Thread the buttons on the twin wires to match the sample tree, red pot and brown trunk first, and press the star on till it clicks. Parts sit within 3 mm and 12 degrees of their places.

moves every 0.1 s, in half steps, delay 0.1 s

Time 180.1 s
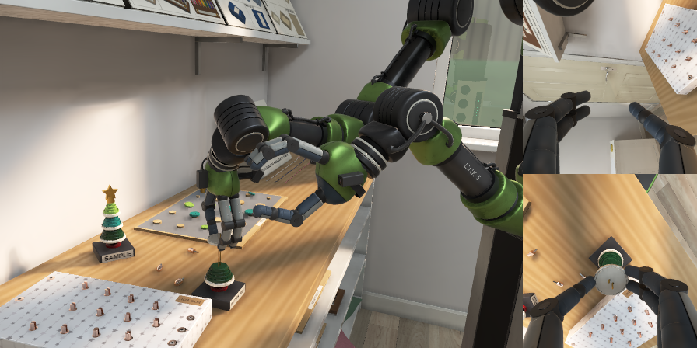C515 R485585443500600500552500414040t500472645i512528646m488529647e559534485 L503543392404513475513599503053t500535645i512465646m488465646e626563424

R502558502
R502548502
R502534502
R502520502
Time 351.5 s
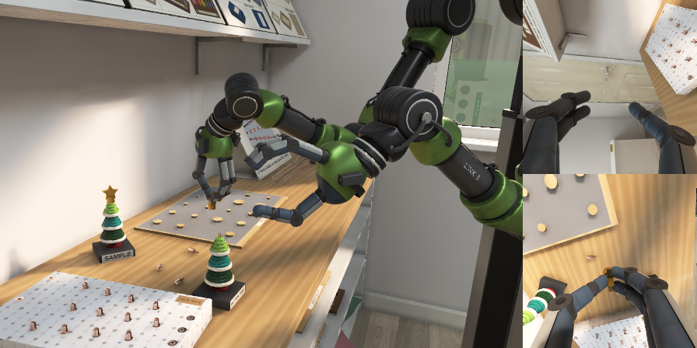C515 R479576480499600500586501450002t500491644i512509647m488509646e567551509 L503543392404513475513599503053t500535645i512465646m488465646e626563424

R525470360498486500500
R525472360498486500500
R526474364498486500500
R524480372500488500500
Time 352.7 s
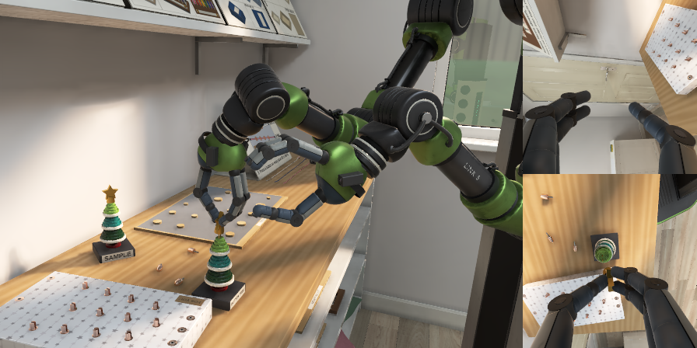C515 R486571436500600500593500463002t500491644i512509647m488509646e564539487 L503543392404513475513599503053t500535645i512465646m488465646e626563424

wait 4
Rt500522489i500478488m500478488
hold
hold
hold
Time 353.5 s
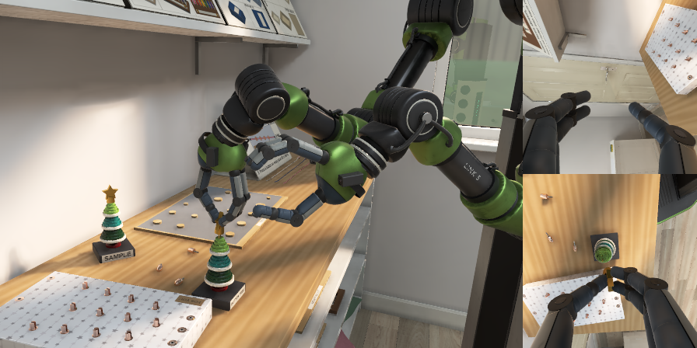C515 R486571436500600500593500463002t500490645i512509646m488509646e564539487 L503543392404513475513599503053t500535645i512465646m488465646e626563424

hold
hold
R502498504
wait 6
R500498504
R500498506500500498500
R501498510500500496500
R501498512498498494500
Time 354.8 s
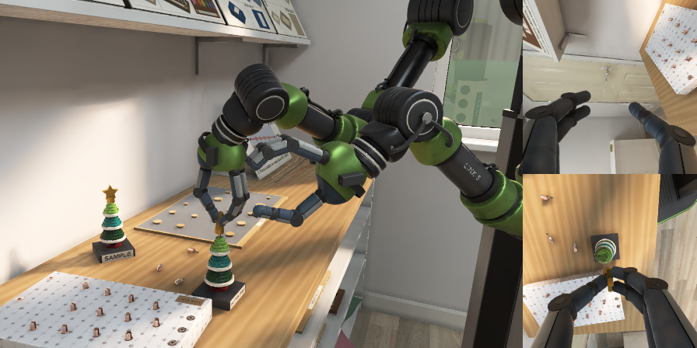C515 R486571437500600500593500463002t500490645i512509646m488509646e564539487 L503543392404513475513599503053t500535645i512465646m488465646e626563424

R499498514498498494500
R499498516498498494500
R499498516498500494500
R499498516498500494500
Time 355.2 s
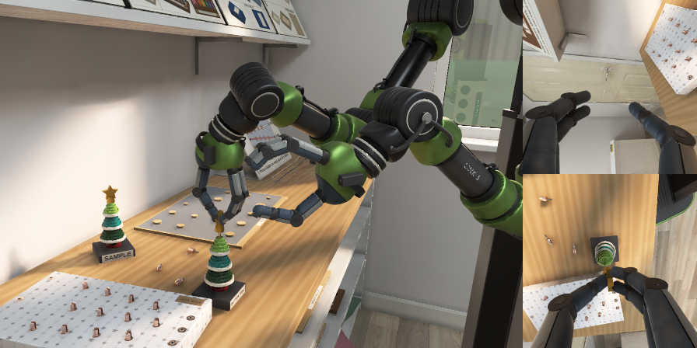C515 R486571439504600499593496464002t500490645i512509646m488509646e563539488 L503543392404513475513599503053t500535645i512465646m488465646e626563424

R499498516498500494500
R499498516498500494500
R499500516498500494500
R499502514
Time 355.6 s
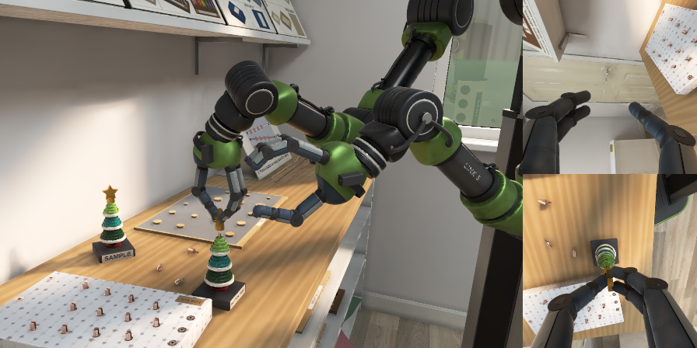C515 R485571441507600497593493464002t500490645i512509646m488509646e562539489 L503543392404513475513599503053t500535645i512465646m488465646e626563424

R501506510500500496500
R500510506
R502512504
R502512502
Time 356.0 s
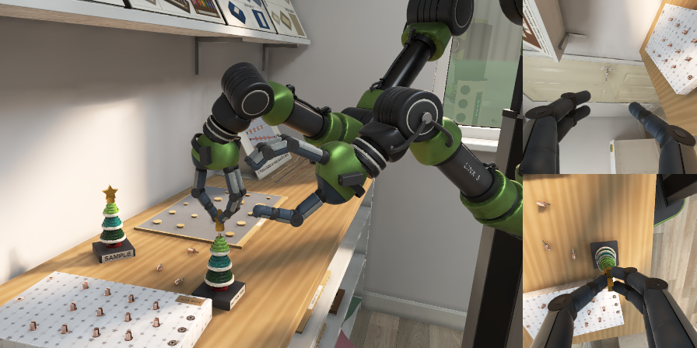C515 R485573442509600497593490464002t500490645i512509646m488509646e561539490 L503543392404513475513599503053t500535645i512465646m488465646e626563424

R502512502
R502510502
R502508502
hold
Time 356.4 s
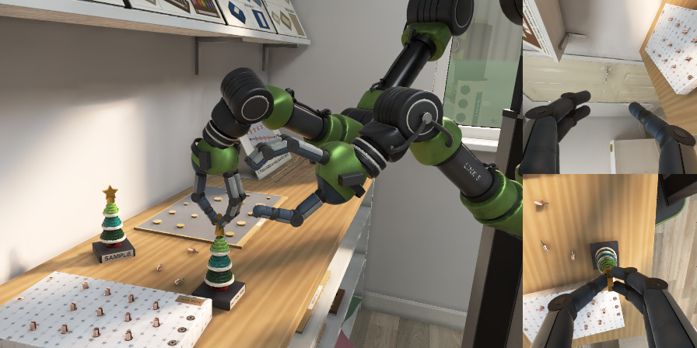C515 R485575442509600497593490464002t500490645i512509646m488509646e561540490 L503543392404513475513599503053t500535645i512465646m488465646e626563424

hold
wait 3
R502500502
R502502502
R502506502
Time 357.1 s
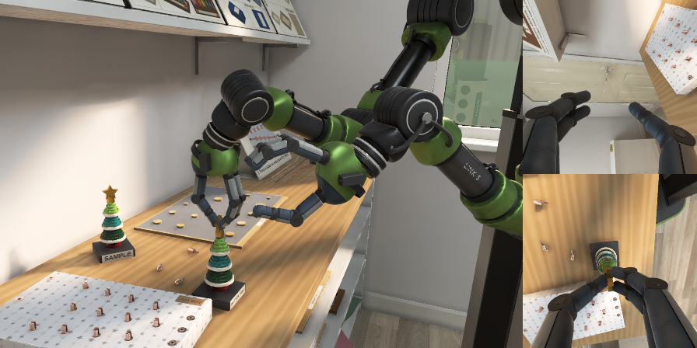C515 R485575442509600497593490464002t500490645i512509646m488509646e561540490 L503543392404513475513599503053t500535645i512465646m488465646e626563424

hold
hold
hold
hold
hold
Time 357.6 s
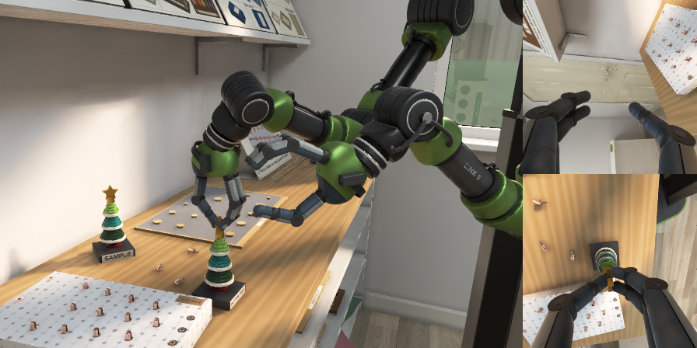C515 R485576442509600497593490464002t500490645i512509646m488509646e561540490 L503543392404513475513599503053t500535645i512465646m488465646e626563424

hold
hold
R502498504
R502496504
hold
hold
Rt500521489i500478488
R502496502
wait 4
Rt500511496i500488495m500489495
Rt500501500i500499500m500499500
Rt500499500i500501500m500501500
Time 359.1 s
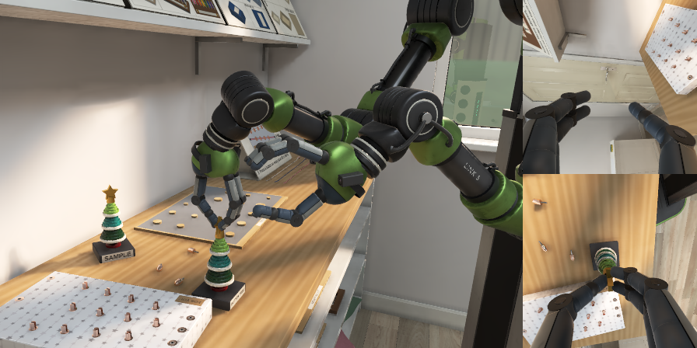C515 R485576442509600497593490464003t500490645i512509647m488509646e562540490 L503543392404513475513599503053t500535645i512465646m488465646e626563424

Rt500498500i500503500m500502500
Rt500497499i500503499m500503499
Rt500492499i500508499m500508499
Rt500486500i500513500m500514500
Rt500489500m500512500
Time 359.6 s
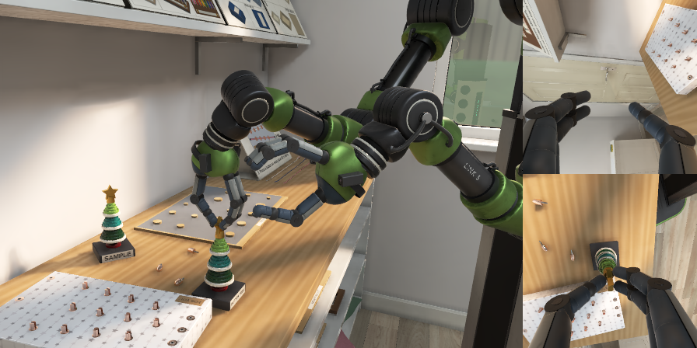C515 R485576442509600497593490464011t500485645i512514646m488513646e561540490 L503543392404513475513599503053t500535645i512465646m488465646e626563424

hold
Rt500498500
R502492502
R502482502
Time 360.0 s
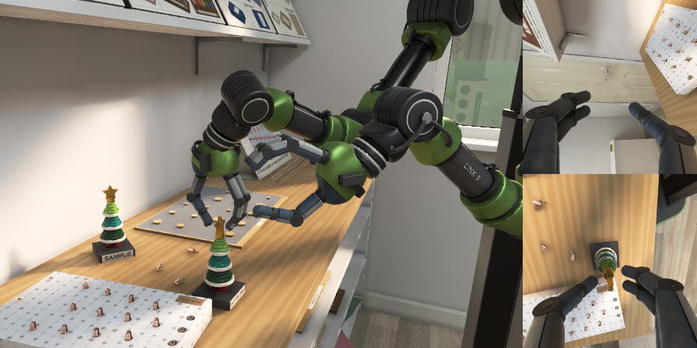C515 R485576442509600497593490464033t500474645i512525647m488525646e561540490 L503543392404513475513599503053t500535645i512465646m488465646e626563424

R502464504
R502446504
R505442512
R512452527
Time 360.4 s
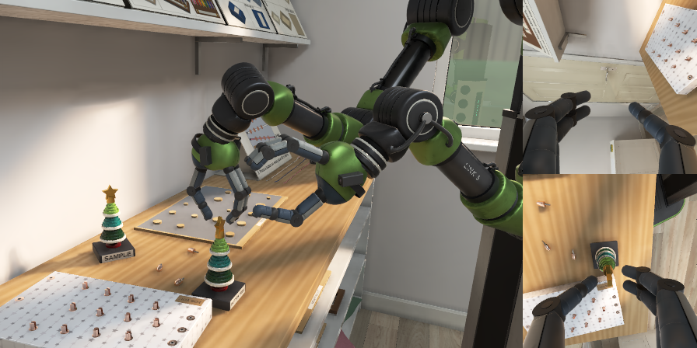C515 R485571442509600497593490464034t500474645i512525647m488525646e561539490 L503543392404513475513599503053t500535645i512465646m488465646e626563424

R520470549500500502500
R529484570500500504500
R537492589503500508500
R544496607503500510500
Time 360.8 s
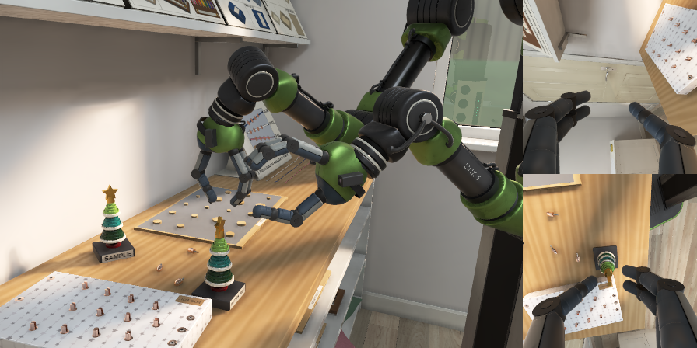C515 R487565448508600497593492464034t500474645i512525647m488525646e562542493 L503543392404513475513599503053t500535645i512465646m488465646e626563424

R547496611505500510500
R544496605505500510500
R537496589
R529498566502500506500
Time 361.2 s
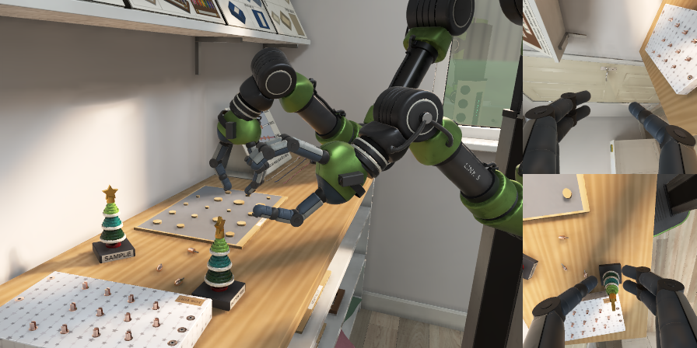C515 R494564465502600499593497464034t500474645i512525647m488525646e571551502 L503543392404513475513599503053t500535645i512465646m488465646e626563424

R519498541
R512500521
hold
hold
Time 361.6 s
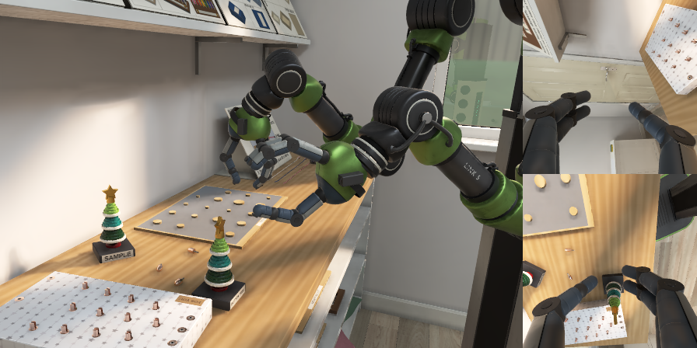C515 R497564474500600499593500464034t500474645i512525647m488525646e575554507 L503543392404513475513599503053t500535645i512465646m488465646e626563424

R502498502
hold
hold
hold
